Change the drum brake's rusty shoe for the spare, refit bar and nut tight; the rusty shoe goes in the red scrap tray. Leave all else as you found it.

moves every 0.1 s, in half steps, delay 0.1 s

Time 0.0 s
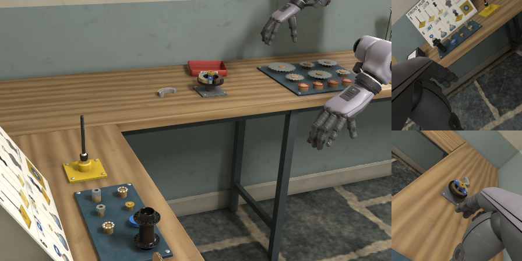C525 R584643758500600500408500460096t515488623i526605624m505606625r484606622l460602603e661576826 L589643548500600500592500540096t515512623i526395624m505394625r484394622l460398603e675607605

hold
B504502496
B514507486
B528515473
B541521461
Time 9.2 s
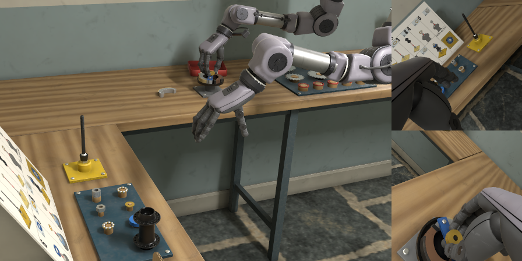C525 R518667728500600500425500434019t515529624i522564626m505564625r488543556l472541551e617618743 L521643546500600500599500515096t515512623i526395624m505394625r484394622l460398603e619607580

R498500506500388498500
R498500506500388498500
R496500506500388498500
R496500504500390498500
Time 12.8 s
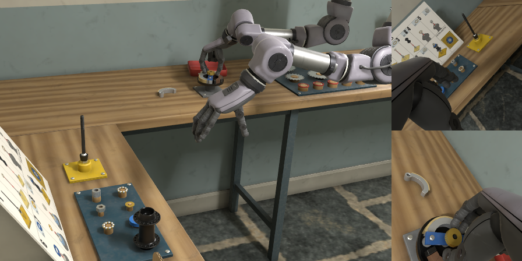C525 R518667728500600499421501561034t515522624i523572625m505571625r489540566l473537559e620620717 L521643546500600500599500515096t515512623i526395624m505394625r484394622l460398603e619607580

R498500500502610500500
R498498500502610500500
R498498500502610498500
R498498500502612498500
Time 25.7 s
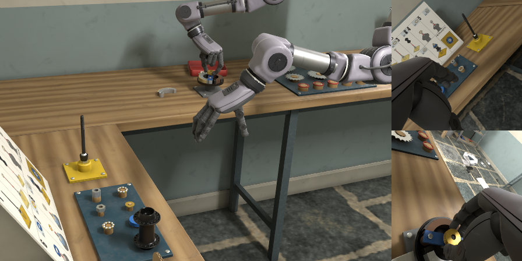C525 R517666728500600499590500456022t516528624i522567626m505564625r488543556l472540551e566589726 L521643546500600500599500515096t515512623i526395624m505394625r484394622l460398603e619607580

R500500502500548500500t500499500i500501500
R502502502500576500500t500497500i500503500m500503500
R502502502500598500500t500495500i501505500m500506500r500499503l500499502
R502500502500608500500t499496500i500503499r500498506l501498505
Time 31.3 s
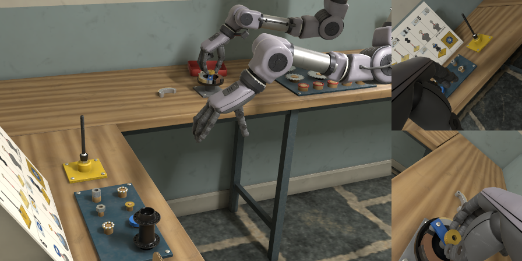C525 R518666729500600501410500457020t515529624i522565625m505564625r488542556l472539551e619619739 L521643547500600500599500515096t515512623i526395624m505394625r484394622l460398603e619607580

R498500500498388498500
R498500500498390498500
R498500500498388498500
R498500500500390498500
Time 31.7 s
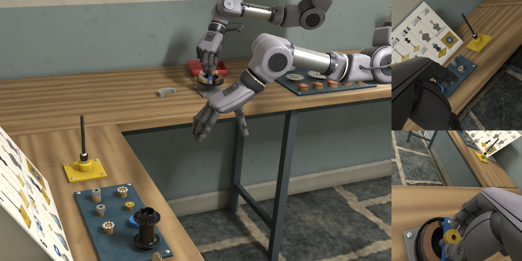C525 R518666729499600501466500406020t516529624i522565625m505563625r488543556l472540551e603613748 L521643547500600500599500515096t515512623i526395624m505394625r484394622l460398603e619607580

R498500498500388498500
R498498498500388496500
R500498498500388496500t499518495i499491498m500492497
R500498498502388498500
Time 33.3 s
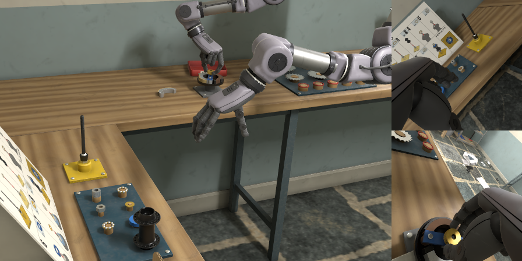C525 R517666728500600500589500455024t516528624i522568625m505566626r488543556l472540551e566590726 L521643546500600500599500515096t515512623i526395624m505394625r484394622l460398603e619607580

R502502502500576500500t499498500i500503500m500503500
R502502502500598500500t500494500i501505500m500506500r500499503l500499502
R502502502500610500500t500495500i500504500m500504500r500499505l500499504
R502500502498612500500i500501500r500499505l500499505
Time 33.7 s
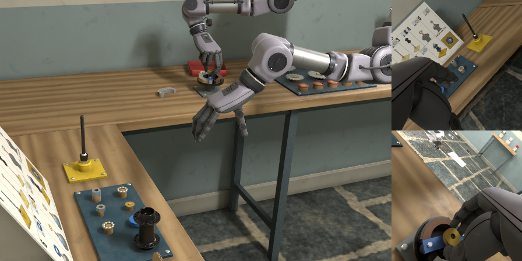C525 R517666728500600501558501419029t515525624i523571625m505569626r488543556l472540551e576599735 L521643546500600500599500515096t515512623i526395624m505394625r484394622l460398603e619607580

R502500500498610500500i500499500r500499505l500499505
R502500500498610500500i500498500r500499505l500499504
R502500498498610502500i500499500r500499504l500499503
R502500498498610502500l500499502
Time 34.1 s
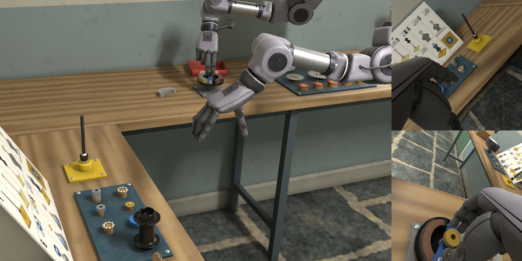C525 R517666729501600501474501403034t515522624i523572625m505571626r489541564l473538558e602613748 L521643546500600500599500515096t515512623i526395624m505394625r484394622l460398603e619607580

R502502498500612502500r500499501
R500502500500612502500
R500500498500612502500
R500500500502610502500
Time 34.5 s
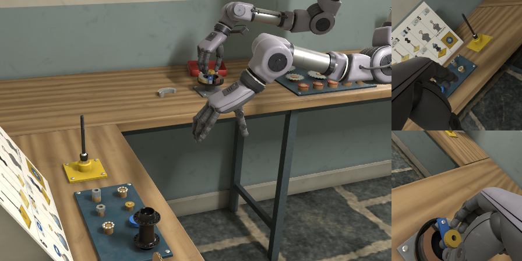C525 R518666728501600500414501450034t515522624i523571625m505571626r489540566l473537559e619619740 L521643546500600500599500515096t515512623i526395624m505394625r484394622l460398603e619607580

R500500498502612502500
R500500498502610502500
R498500498502612500500
R498500498504610500500
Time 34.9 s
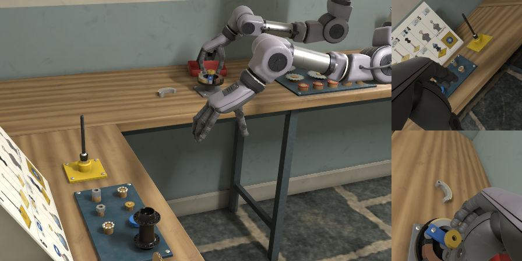C525 R518666728500600498403501526034t515522624i523571625m505571626r489540566l473537559e622620721 L521643546500600500599500515096t515512623i526395624m505394625r484394622l460398603e619607580

R496500498504610500500
R498500498504610500500
R498500500504610500500
R498498500502610500500
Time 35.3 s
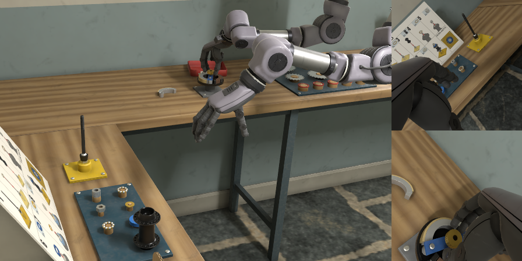C525 R517666728500600499441501581034t515522624i523571625m505571626r489540566l473537559e614618712 L521643546500600500599500515096t515512623i526395624m505394625r484394622l460398603e619607580

R498498500502612498500
R498498500502610498500
R498498500502610498500
R500498502502610498500
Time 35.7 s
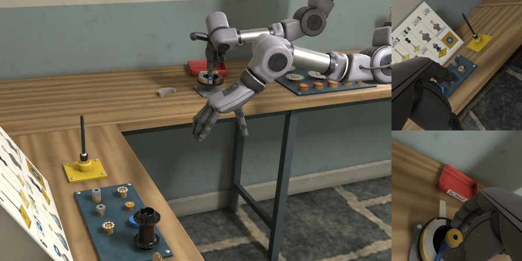C525 R517666728499600499525501597034t515522624i523571625m505571626r489540566l473537559e590607708 L521643546500600500599500515096t515512623i526395624m505394625r484394622l460398603e619607580

R500496502500612498500
R500496502500604498500
R500496502500568496500
R502498500500530496500
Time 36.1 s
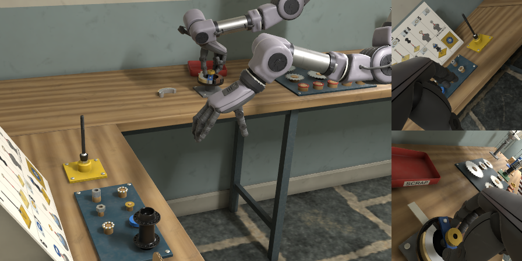C525 R517666728499600500579501561034t515522624i523571625m505571626r489540566l473537559e575597711 L521643546500600500599500515096t515512623i526395624m505394625r484394622l460398603e619607580

hold
R502500500
Rt500502500i500498500m500497500
R498498500500498500500t500505500i500495500m500494500
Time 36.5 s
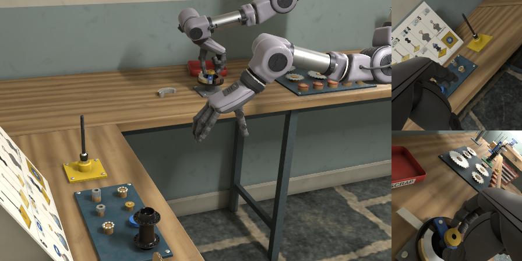C525 R517666728500600500587500550034t515522624i523571625m505571626r489540566l473537559e572594712 L521643546500600500599500515096t515512623i526395624m505394625r484394622l460398603e619607580

R500500500t500505500i500495500m500494500
R500500500500498500500t500505500i499495500m500494500
R500500500t500505500i500499500m500499499
R500500498500498500500t500501500i500499500m500498499
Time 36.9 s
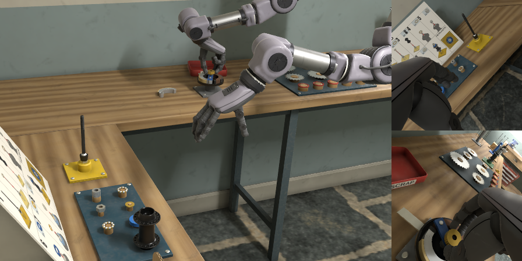C525 R517666729500600500586500551024t515527625i522567626m505566626r489540566l473537559e572594712 L521643546500600500599500515096t515512623i526395624m505394625r484394622l460398603e619607580

R500500498500494500500t501507498i500495499m500494498r500500499
R500500500500476500500t501513496i499491498m500490497r500500497l500500498
R500500500500452500500t501515495i499491497m500490496
R498500498500422500500t501516495i499491497m500490496r500500497l500500497
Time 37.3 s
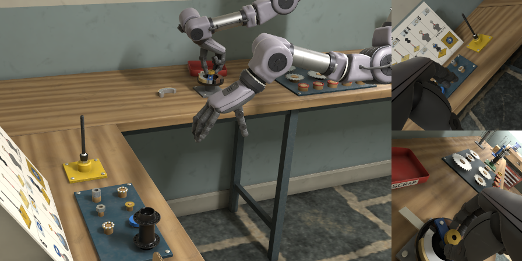C525 R517666728500600500580500560021t515529624i522566626m505565626r489540564l473537558e576597711 L521643546500600500599500515096t515512623i526395624m505394625r484394622l460398603e619607580

R498500498500402502500r500500497
R500500498500392502500t501517495i499490497m500490496l500500498
R498500498500392502500t501518495m500489496r500500497l500500498
R498500498500390500500l500500498
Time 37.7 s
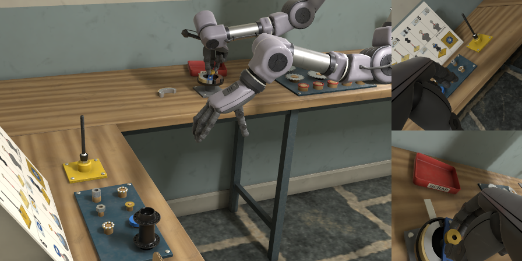C525 R517666728500600500523500597020t515529624i522565625m505564626r489540561l473537555e595610708 L521643546500600500599500515096t515512623i526395624m505394625r484394622l460398603e619607580

R500498498500390500500r500501497l500501498
R500498500500388502500
R500500500500390502500
R500500500500390502500t502518494r500501499l500501498
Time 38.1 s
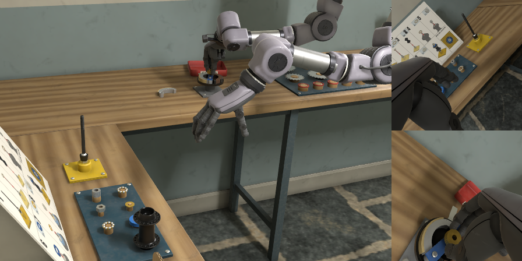C525 R518666728501600500448501585020t515529624i522565625m505564626r488541557l473538553e614618711 L521643546500600500599500515096t515512623i526395624m505394625r484394622l460398603e619607580

R500498500500390500500
R500498500498390500500
R498498500498388500500m500490496r500501499l500501499
R498498500498388500500
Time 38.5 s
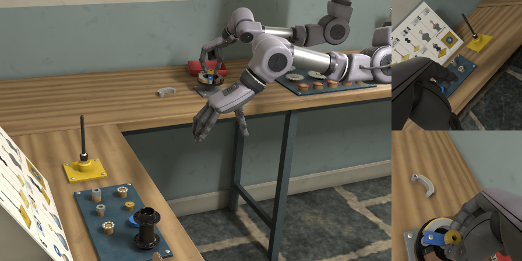C525 R518666728501600500406501534020t515529624i522565625m505564626r488542557l473539551e621620720 L521643546500600500599500515096t515512623i526395624m505394625r484394622l460398603e619607580

R498498500500392500500
R498498500498390500500
R498498500498390500500
R498498502498388498500
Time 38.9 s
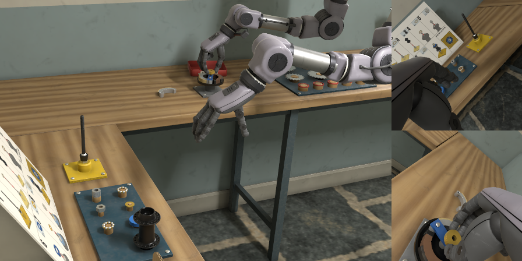C525 R518666728500600501409501458020t515528624i522564625m505564626r488543556l472540551e619619739 L521643547500600500599500515096t515512623i526395624m505394625r484394622l460398603e619607580

R498498500498390498500
R498498502498388498500
R498498502498388498500
R496498500500390498500
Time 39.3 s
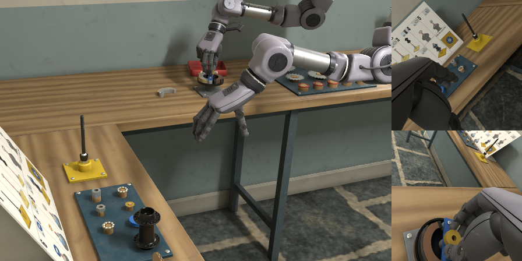C525 R518666729499600500476500403020t515528624i522565625m505563625r488543556l472540551e598611748 L521643547500600500599500515096t515512623i526395624m505394625r484394622l460398603e619607580

R496496500500390498500
R498496500500388498500
R498496500502388498500
R498496500502388498500
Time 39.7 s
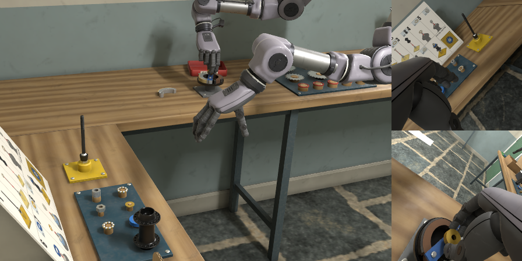C525 R517666729499600499542500409020t516529624i522565625m505563625r488543556l472540551e582603740 L521643546500600500599500515096t515512623i526395624m505394625r484394622l460398603e619607580

R498496498502396496500
R498494498504432496500
R500494500504472498500
R500496500
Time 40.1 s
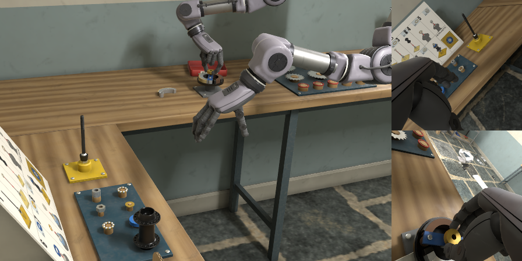C525 R517666728500600499589500455020t516529624i522566625m505564626r488543556l472540551e566590727 L521643546500600500599500515096t515512623i526395624m505394625r484394622l460398603e619607580

hold
Rt499512497i499492499m500493498r500501500
R500496500502504500500t499515496i499491498m500492497
R500494500502518500500t500517495i499490497m500490496
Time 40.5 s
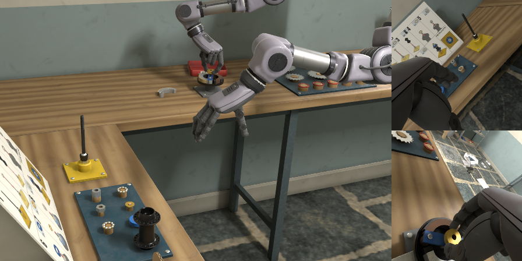C525 R517665729500600499590500457020t516529624i522566625m505564626r488543556l472540551e566589726 L521643547500600500599500515096t515512623i526395624m505394625r484394622l460398603e619607580

R500490500500536500500t500518495i499489497
R498484500500554498500t501515495i499491497m500491496
R498482500500564498500t500513496i500492498m500492497
R500482500500562500500t501515496m500491497
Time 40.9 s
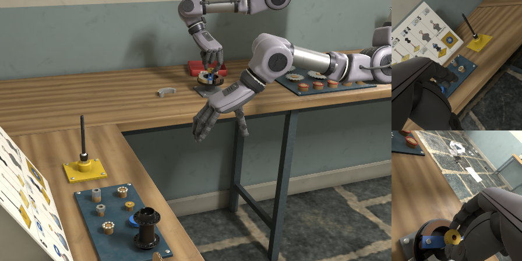C525 R517664729500600500578500438020t514529624i522565625m505564626r488543556l472540551e571595730 L521643546500600500599500515096t515512623i526395624m505394625r484394622l460398603e619607580

R506484502500554500500t502518495i499491498m500491496
R522478500500546500500t502519494m500490496
R540470501500542500500
R568478501498550500500i499491497
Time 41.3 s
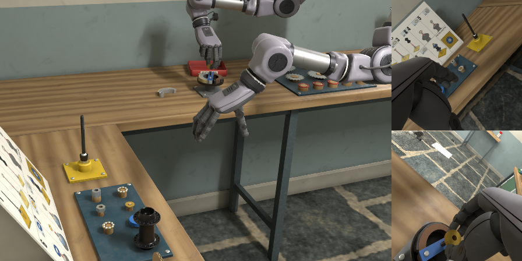C525 R518659728500600501548501413020t514529624i522565626m505564626r488543556l472540551e582603739 L521643546500600500599500515096t515512623i526395624m505394625r484394622l460398603e619607580

R588496502498560500500
R598520501498568498500
R594538499498568498500
R578556498498558500500
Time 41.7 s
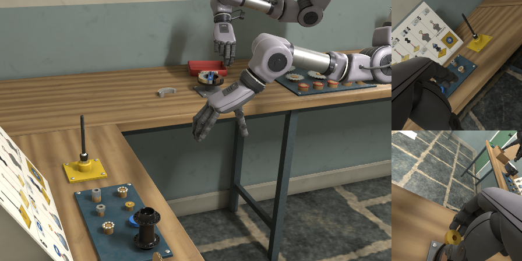C525 R537659729500600500504500400020t514529624i522565625m505564626r488543556l472540551e616614757 L521643547500600500599500515096t515512623i526395624m505394625r484394622l460398603e619607580

R562570500500546500500
R540574499500528500500
R520564499500514500500t503519494
R506538500
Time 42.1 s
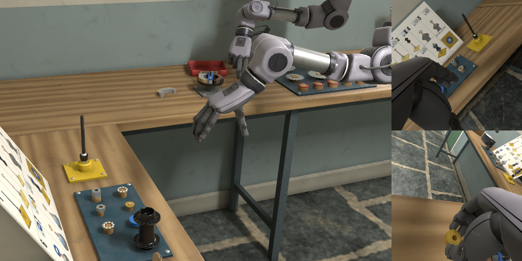C525 R548671728500600500476500403020t514529624i522565625m505564626r488543556l472540551e630616758 L521643546500600500599500515096t515512623i526395624m505394625r484394622l460398603e619607580

R500514502
Rt502513497i500494498m500493497
hold
R500500500
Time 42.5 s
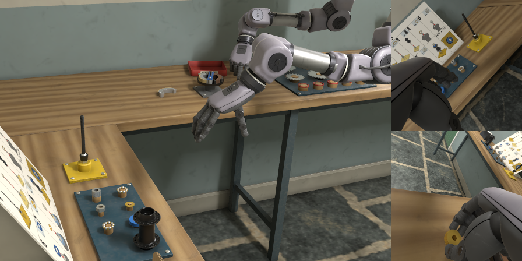C525 R548676728500600500474500403021t515528624i522565625m505564626r488543556l472540551e631616756 L521643546500600500599500515096t515512623i526395624m505394625r484394622l460398603e619607580

R500512500
R500524500
R502528500
R502526500
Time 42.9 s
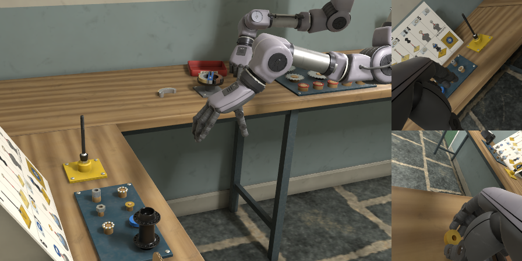C525 R549679728500600500475500403021t515528624i522565625m505564626r488543556l472540551e630617754 L521643546500600500599500515096t515512623i526395624m505394625r484394622l460398603e619607580

R500520500
R498516500
R500510500
R500504500
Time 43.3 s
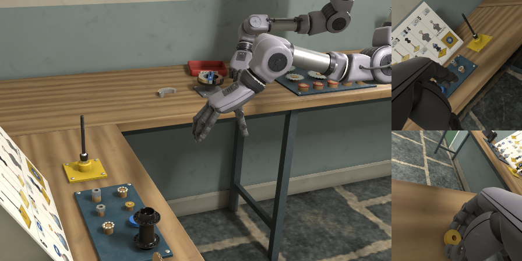C525 R549683728500600500475500403021t515528624i522565625m505564626r488543556l472540551e630617753 L521643546500600500599500515096t515512623i526395624m505394625r484394622l460398603e619607580

hold
hold
Rt501511497i500495499m500495498
Rt500504499i500498499m500498499
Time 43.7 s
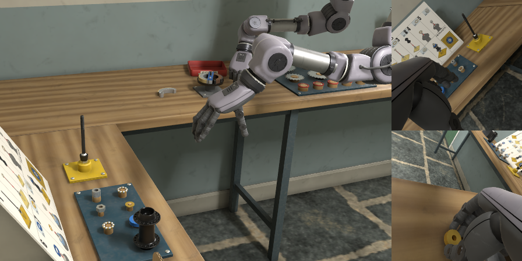C525 R549684728500600500475500403021t515528624i522565625m505564626r488543556l472540551e630617753 L521643546500600500599500515096t515512623i526395624m505394625r484394622l460398603e619607580

Rt500499500i500501500m500501500
R500498500
R500492500t500499500i500501500m500501500
R500482500i500501500m500501500
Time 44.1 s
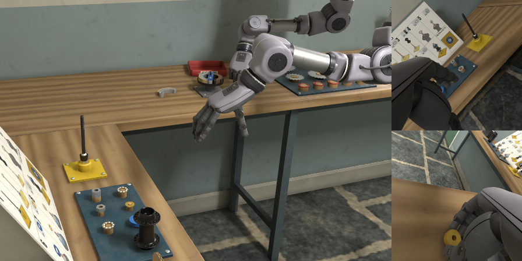C525 R549683728500600500475500403024t515526625i522566625m505565626r488543556l472540551e630617753 L521643546500600500599500515096t515512623i526395624m505394625r484394622l460398603e619607580

R500472500t500497500i500503500m500503500
R498460500t500496500i500504500m500504500
R492442501500508500500t500497500i500503500m500504500r500498504l500499504
R484424501500520500500r500499505
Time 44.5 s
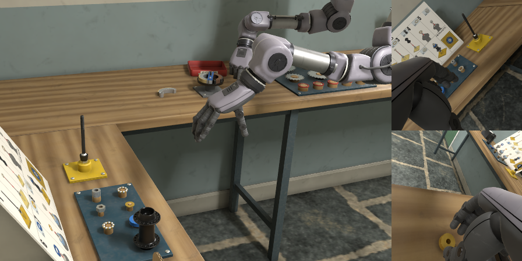C525 R548677728500600500474500403031t515523624i523570625m505569626r488543556l472540551e631616756 L521643546500600500599500515096t515512623i526395624m505394625r484394622l460398603e619607580

R470422500500540500500r500499505l500499505
R454430499500558500500r500499505l500499505
R442446498498574500500r500499504
R432458499500586500500r500499504l500499503
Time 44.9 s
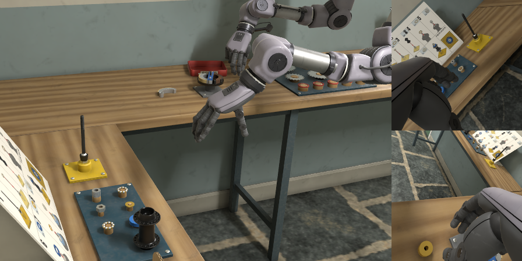C525 R543663729500600500451501413032t515523624i523570625m505570626r488542562l473538557e632616758 L521643547500600500599500515096t515512623i526395624m505394625r484394622l460398603e619607580

R428472499500592500500
R428484497500592502500
R430496499502590502500
R438508500502580500500
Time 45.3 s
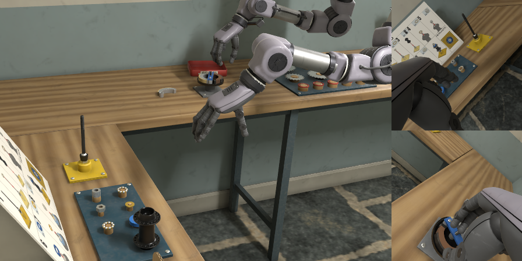C525 R528656728501600499409500459033t515523624i523570625m505570626r489541566l473537559e629620743 L521643546500600500599500515096t515512623i526395624m505394625r484394622l460398603e619607580

R450518500502564500500
R466524498502542502500
R484520497502522500500
R496512498502508500500
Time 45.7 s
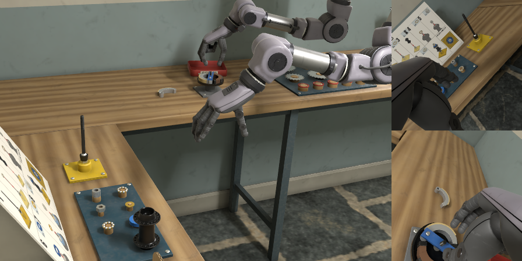C525 R518659729500600499400500504033t515523624i523570625m505571626r489541566l473537560e622621728 L521643546500600500599500515096t515512623i526395624m505394625r484394622l460398603e619607580

hold
hold
hold
R500500500
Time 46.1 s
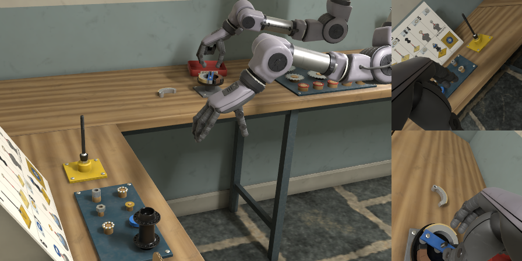C525 R517660728500600500400500507033t515523624i523570625m505571626r489541566l473537560e622621727 L521643546500600500599500515096t515512623i526395624m505394625r484394622l460398603e619607580

R500508500t500504500i500497500m500496499
R500524500i500499500m500497499
R502534500t501509498i500496499m500495498r500500498l500500498
R502538500t500502500i500498500m500499500r500499500l500501500
R500532500t500504499i500498500m500498500
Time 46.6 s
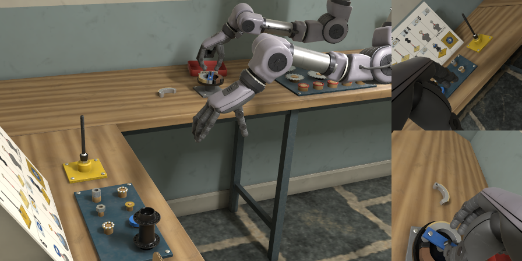C525 R517665728500600500400500507022t515529624i522567625m505566624r489541565l473537559e622621727 L521643546500600500599500515096t515512623i526395624m505394625r484394622l460398603e619607580

R500528500t500497501i500501501m500501501l500500501
R500518500i500500501
hold
Rt500499500
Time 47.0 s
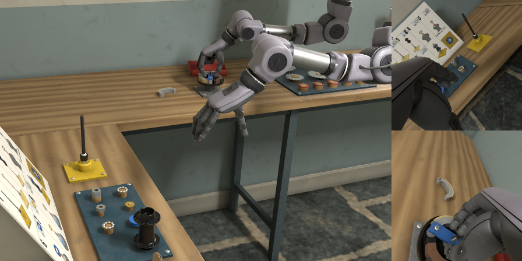C525 R517670728500600500400500507024t515527624i522567626m505566625r489540566l473538559e622621727 L521643546500600500599500515096t515512623i526395624m505394625r484394622l460398603e619607580

Ri500500499
hold
Rt500504500i499495500m500497500
Rt500505500i500496500m500495500
Ri500496500m500495500
Rt500504500i500495500m500495500
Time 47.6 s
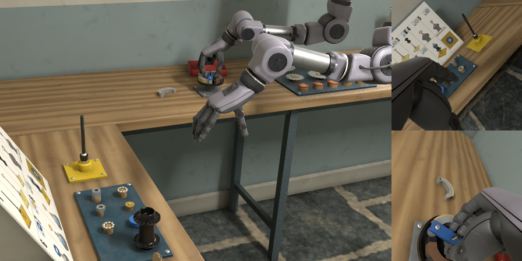C525 R517670728500600500400500507018t515530624i522563625m505564625r489540566l473538559e622621727 L521643546500600500599500515096t515512623i526395624m505394625r484394622l460398603e619607580

Rt500499500m500495500
Rt500502499i500499499m500499499
Rt500508498i500499499m500499499r500501499l500500499
Rt501513497i500498499m500497498r500500497l500500497
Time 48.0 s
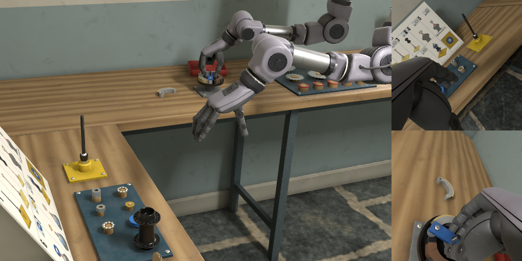C525 R517670728500600500400500507016t515530624i522561625m505561625r489540566l473538559e622621727 L521643546500600500599500515096t515512623i526395624m505394625r484394622l460398603e619607580

R500496500t501512497i500496499m500495498
R500490500t501511497i499494498m500494498r500500497l500500498
R500484500r500500497l500500498
R498478500l500500498
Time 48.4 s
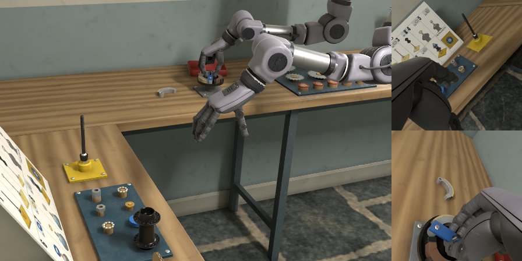C525 R517669728500600500400500507013t515532624i522561625m505561625r489540562l473538556e623621727 L521643546500600500599500515096t515512623i526395624m505394625r484394622l460398603e619607580

R498468500r500500497l500500498
R500458500
R509452511502506500500r500501497l500501498
R526454528500516500500
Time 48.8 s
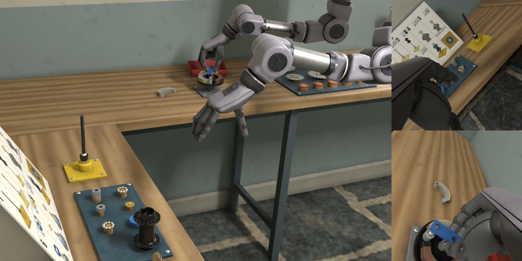C525 R517663728500600500400500507013t515532624i522561625m505561625r489540559l473538554e622621727 L521643546500600500599500515096t515512623i526395624m505394625r484394622l460398603e619607580

R545468547500528500500
R561486564500536498500r500501499l500501498
R569508571500542498500
R569528575500544500500
